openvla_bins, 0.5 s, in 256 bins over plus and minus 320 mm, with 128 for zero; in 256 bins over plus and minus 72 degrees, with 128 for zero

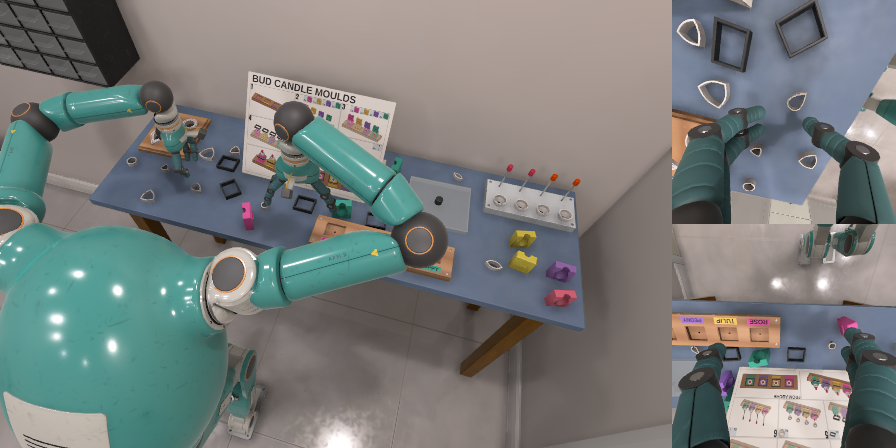R -80 -51 895, -3 55 83, -98 -17 8, 126, tips 0 -75 146, 12 74 147, -12 74 147. L -414 -166 1109, 0 54 84, -2 84 -54, 41, tips 0 30 146, 12 -28 147, -12 -29 147. Base. Camera 929, 3 -56 -83

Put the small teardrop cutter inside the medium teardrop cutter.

128 128 128 128 128 128 255 128 128 128 128 128 128 128 128 128 128 129 129 128 126 129 83 128 128 128 128 128 128 128 128 128 128 128 128
